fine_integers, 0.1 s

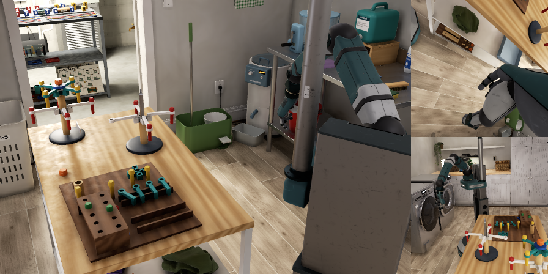R 524 408 193, 51 -34 -79, -36 75 -55, 41, tips 15 8 124, 15 85 125, 6 43 74. Base. Camera -1077 -151 978, 76 47 -46, 53 -85 0
52424,40760,19271,-7111,25300,-6774,4102,1488,823,12430,1512,8516,12539,644,4334,7436,0,0,0

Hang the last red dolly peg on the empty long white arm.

52583,40776,19180,-7116,25316,-6783,4122,1504,813,12431,1514,8485,12539,643,4335,7447,-2865,38,-286
